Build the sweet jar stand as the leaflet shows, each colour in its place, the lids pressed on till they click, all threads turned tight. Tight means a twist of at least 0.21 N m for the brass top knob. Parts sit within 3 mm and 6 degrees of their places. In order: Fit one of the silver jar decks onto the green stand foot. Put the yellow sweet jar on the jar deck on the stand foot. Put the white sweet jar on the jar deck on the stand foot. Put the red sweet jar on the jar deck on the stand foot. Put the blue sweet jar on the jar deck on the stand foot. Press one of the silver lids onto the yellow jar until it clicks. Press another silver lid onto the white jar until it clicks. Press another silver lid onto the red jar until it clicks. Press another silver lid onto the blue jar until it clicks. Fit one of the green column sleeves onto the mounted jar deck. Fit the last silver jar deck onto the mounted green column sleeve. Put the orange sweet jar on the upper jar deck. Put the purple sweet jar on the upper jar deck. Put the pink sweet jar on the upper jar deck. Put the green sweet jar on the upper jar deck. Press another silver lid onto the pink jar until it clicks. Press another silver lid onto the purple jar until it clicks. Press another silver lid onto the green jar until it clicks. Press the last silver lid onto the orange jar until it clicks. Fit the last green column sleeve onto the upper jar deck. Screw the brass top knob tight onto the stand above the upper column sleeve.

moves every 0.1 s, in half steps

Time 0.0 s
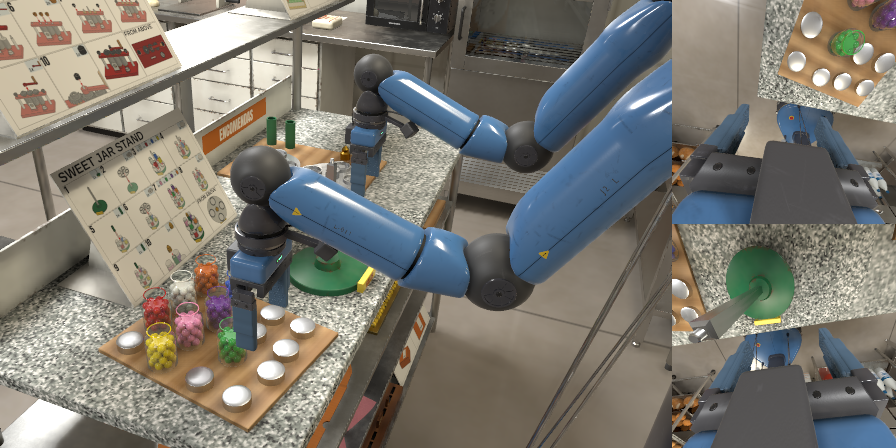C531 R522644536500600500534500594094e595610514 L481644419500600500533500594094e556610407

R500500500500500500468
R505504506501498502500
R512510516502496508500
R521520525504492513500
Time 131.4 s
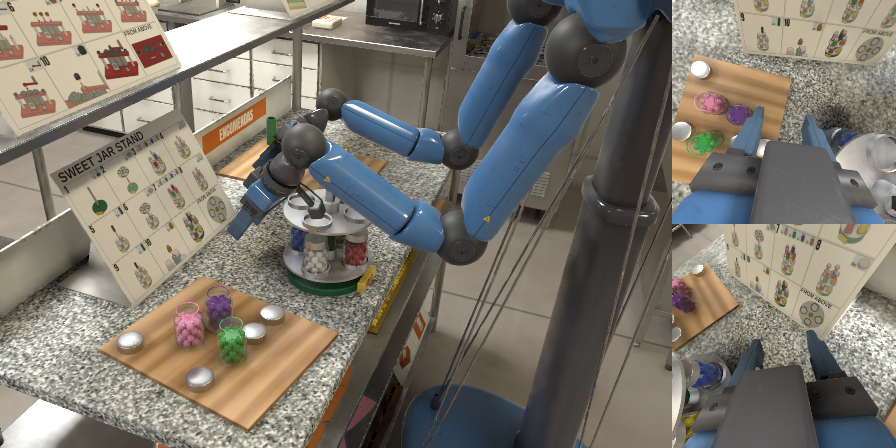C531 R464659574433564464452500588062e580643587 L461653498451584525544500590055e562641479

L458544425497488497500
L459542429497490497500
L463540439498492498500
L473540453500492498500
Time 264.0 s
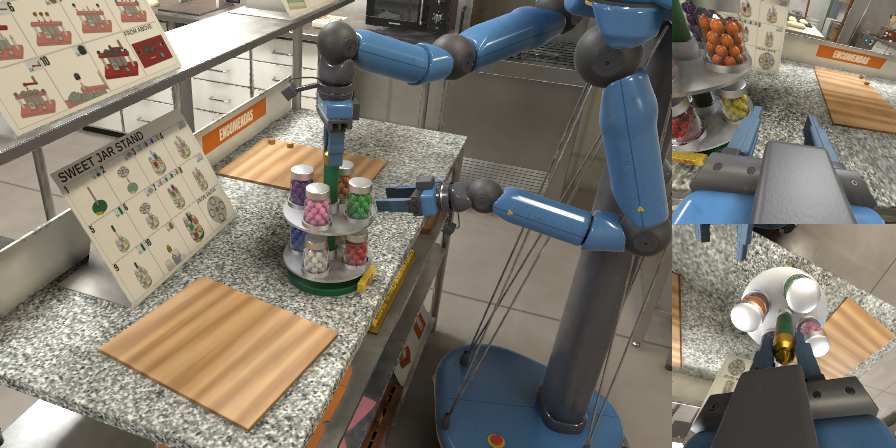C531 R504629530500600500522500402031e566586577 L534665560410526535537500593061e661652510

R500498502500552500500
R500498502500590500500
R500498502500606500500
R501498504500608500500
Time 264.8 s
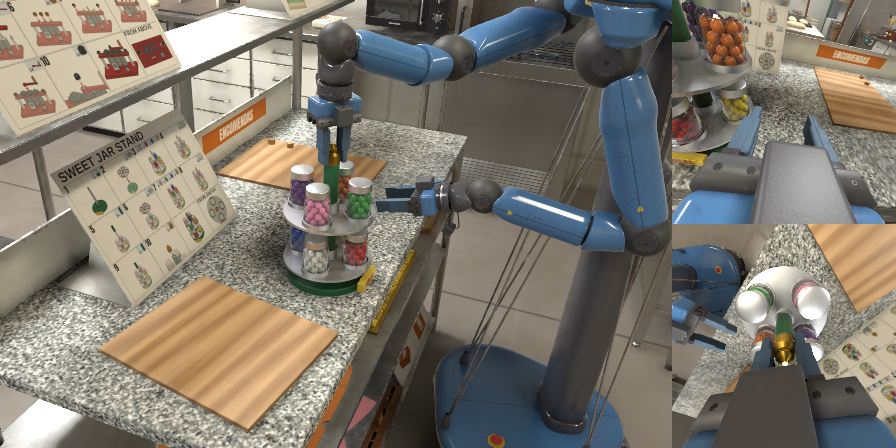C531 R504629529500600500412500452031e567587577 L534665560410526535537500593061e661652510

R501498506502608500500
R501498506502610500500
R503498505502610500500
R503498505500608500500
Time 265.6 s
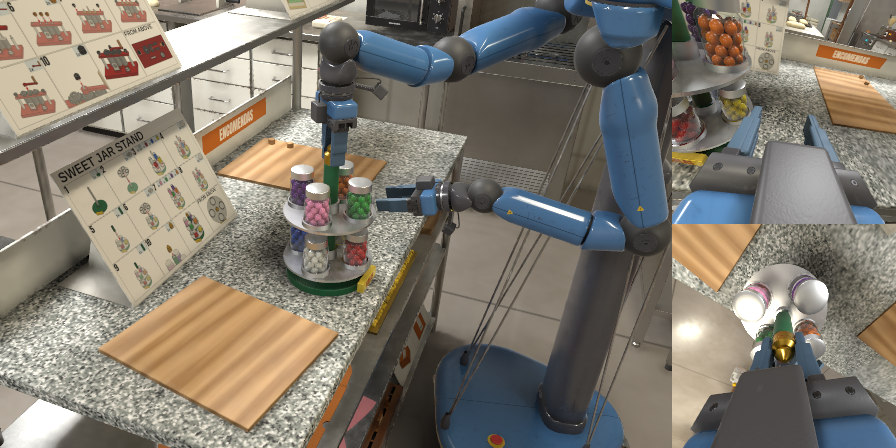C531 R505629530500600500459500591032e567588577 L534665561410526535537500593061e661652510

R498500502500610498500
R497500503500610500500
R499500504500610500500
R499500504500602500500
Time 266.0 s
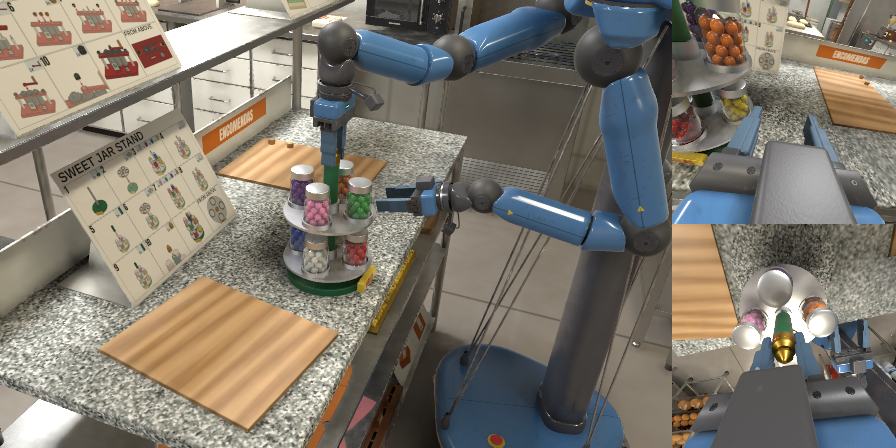C531 R504629529500600500540500592032e567587577 L534665560410526535537500593061e661652510

R501500504502570500500
R501500504500538500500
R501500504500516500500
R503500503
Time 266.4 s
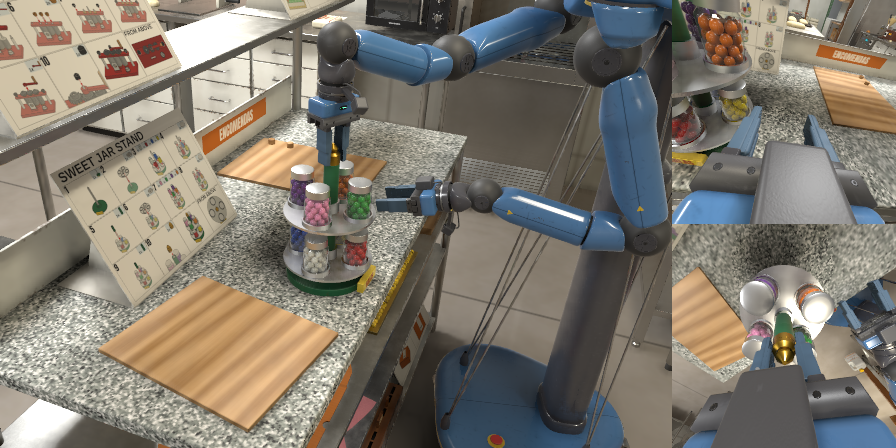C531 R504629530500600500576500565031e567586577 L534665561410526535537500593061e661652510

hold
hold
R503500503502536500500
R503500503502574500500
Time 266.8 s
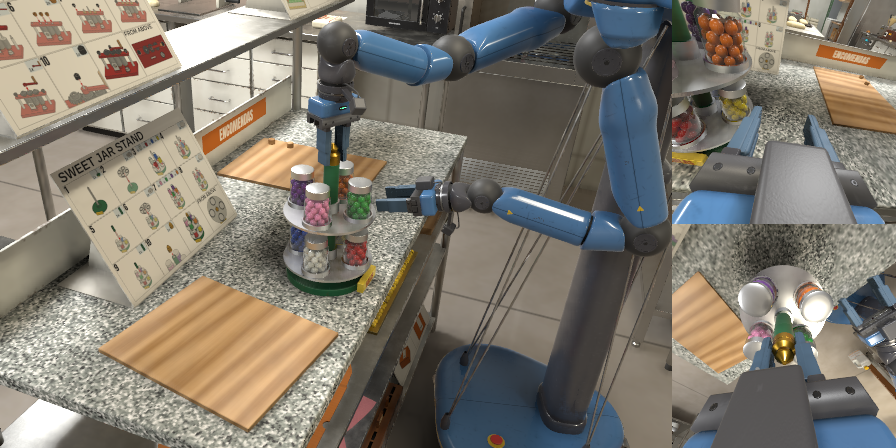C531 R504629530500600500582500557032e567586577 L534665561410526535537500593061e661652510

R503500503500586500500
R503500503500586500500
R502498502500588498500
R502498502500588500500
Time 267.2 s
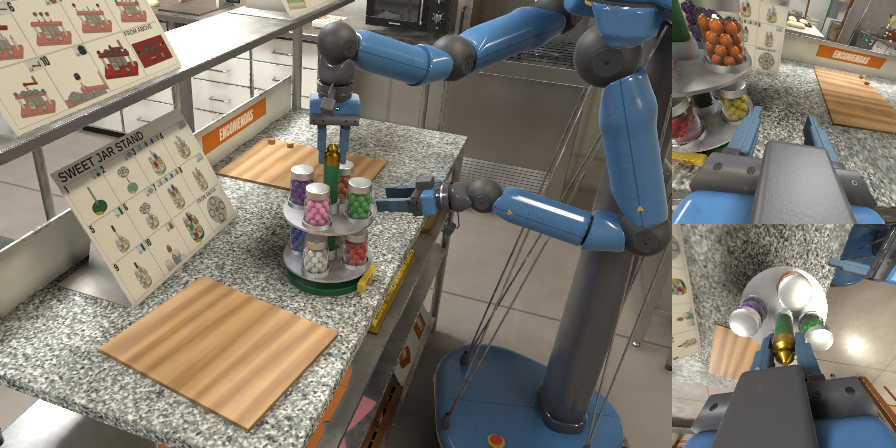C531 R504629530500600500600500496032e566586577 L534665561410526536537500593061e661652510

R502498502500588500500
R502500500500582500500
R500500500500560500500
R500500500500536500500
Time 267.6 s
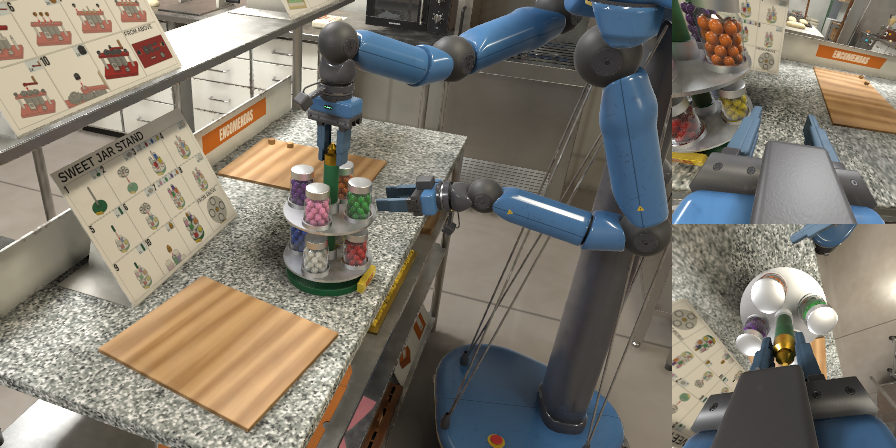C531 R504629530500600500582500443032e567587577 L534665561410526535537500593061e661652510

R500500500500518500500
hold
hold
R500500500500502500518
hold
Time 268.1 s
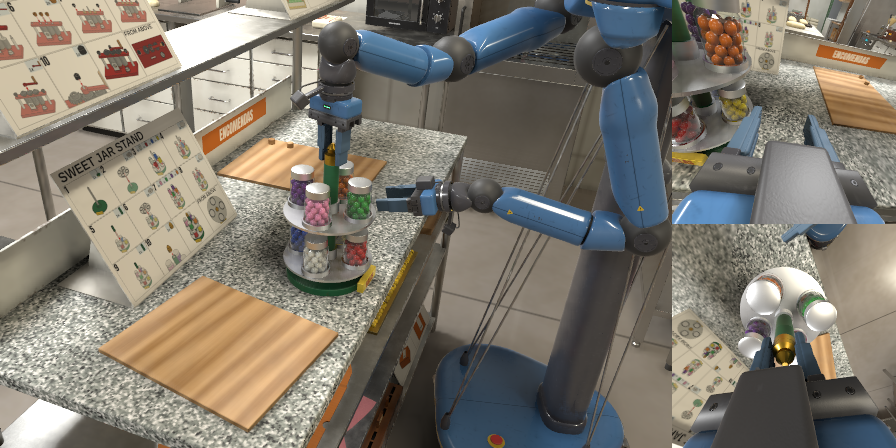C531 R504629530500600500578500437031e567587577 L534665561410526535537500593061e661652510

hold
hold
hold
hold
R500488500 L510500500
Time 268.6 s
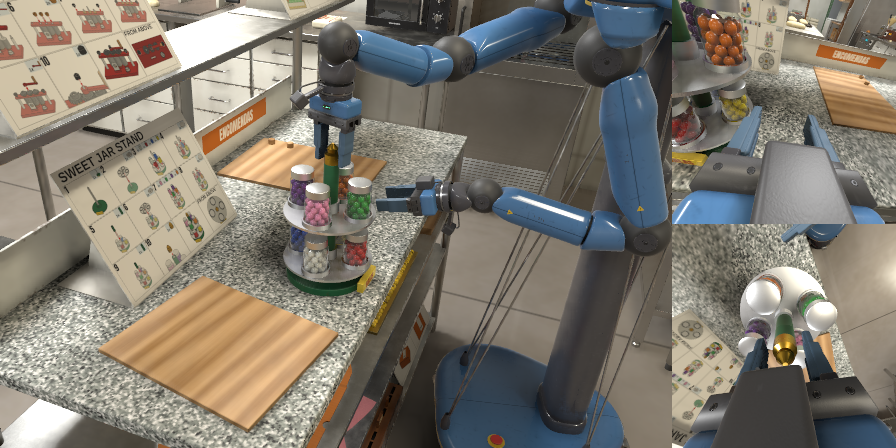C531 R504629530500600500577500437050e567587577 L534665561410526535537500593061e661652510

R500470500 L526500498
R500452500 L545498498
R500440500 L559498497
R490440502498500500500 L557498497
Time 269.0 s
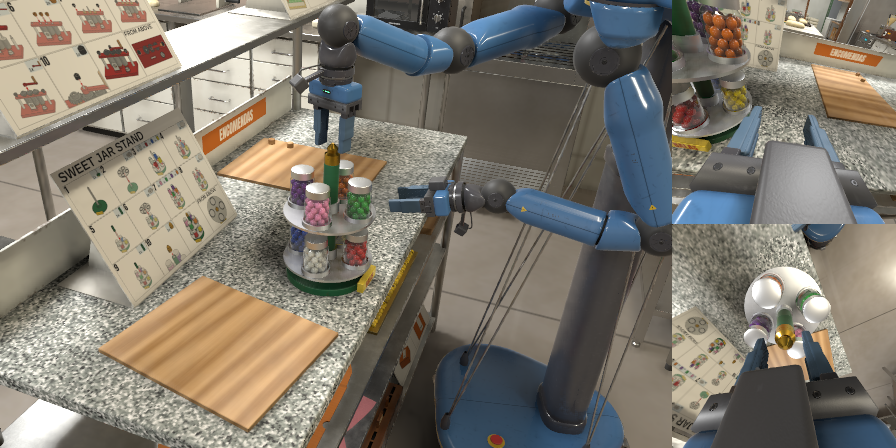C531 R504620530500600500577500436050e566581577 L543665560410526535537500593061e668647504

R475454508497500503500 L545500498
R459470518493500506500 L527500500
R447484530490500509500 L511502502
R446496543486500511500
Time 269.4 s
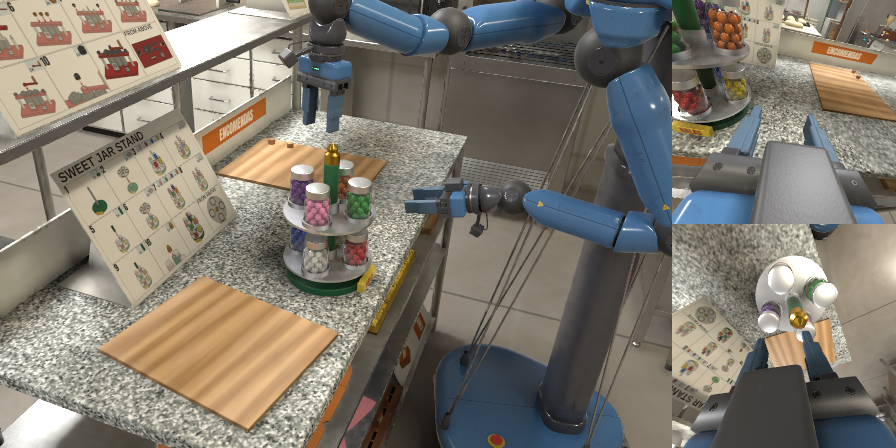C531 R496612534496600495577500436050e562574580 L550665560410526535537500593061e670643496

R457504553484500512500
R466508559483500514500
R468510569483500516500
R469514581481500517500 L502498500
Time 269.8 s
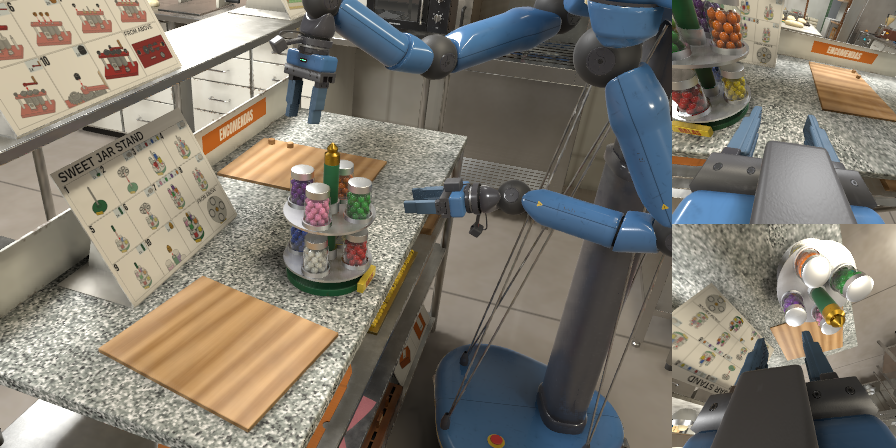C531 R487613547485597482577500436050e560592591 L550665560410526535537500593061e670643496

R475514580481500515500
R485510571484500512500
R494504557490500509500
R499502541493500506500
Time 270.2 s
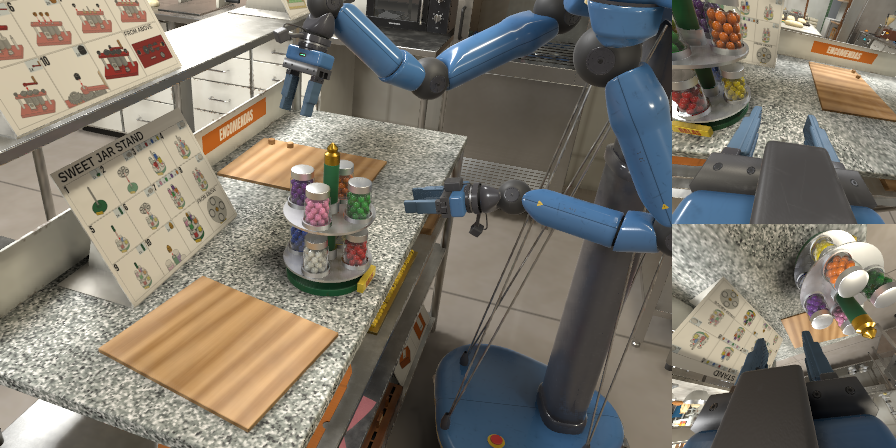C531 R484616563476592470577500436050e560606603 L550665560410526535537500593061e670643496

R499500523497500503500
R499500506498500500500
hold
hold
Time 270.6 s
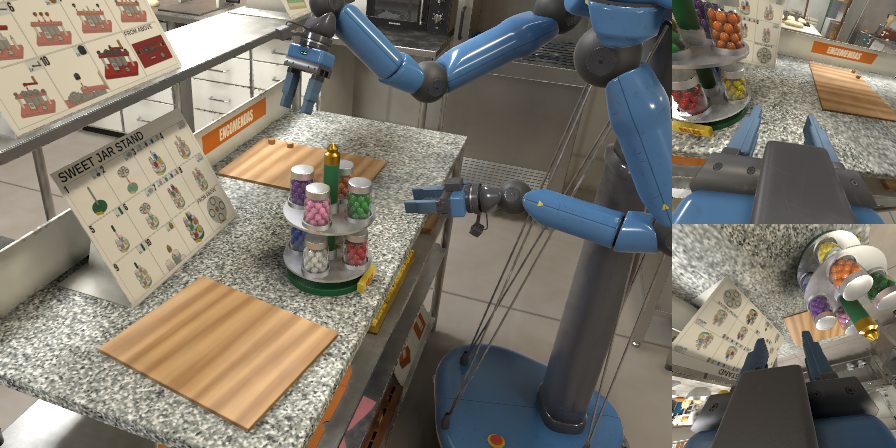C531 R483616566474591468577500436050e560609605 L550665560410526535537500593061e670643496

hold
hold
hold
hold
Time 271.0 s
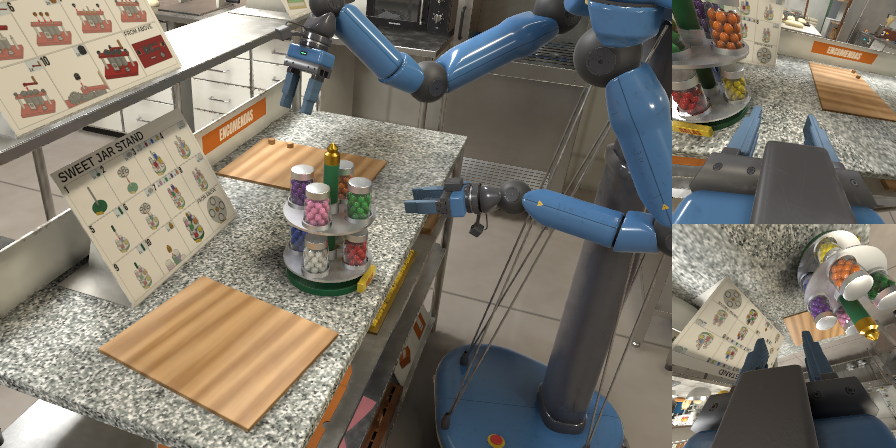C531 R483616566474591468577500436050e560608605 L550665560410526535537500593061e670643496

hold
hold
hold
hold
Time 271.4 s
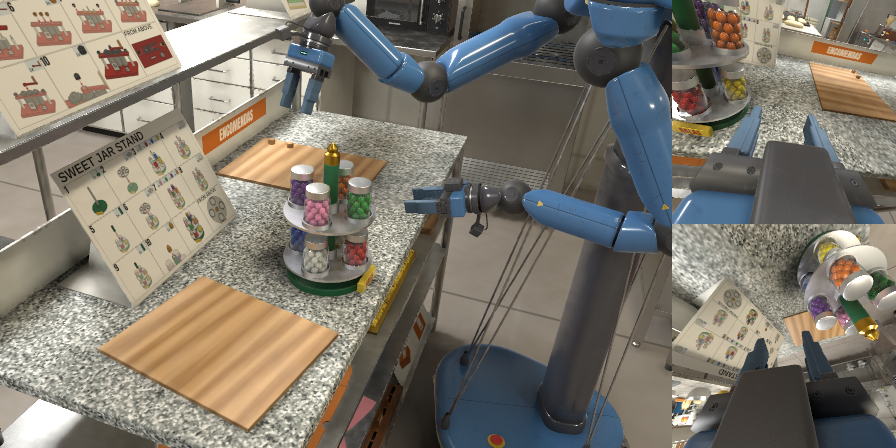C531 R483616566474591468577500436050e560608605 L550665560410526535537500593061e670643496

done
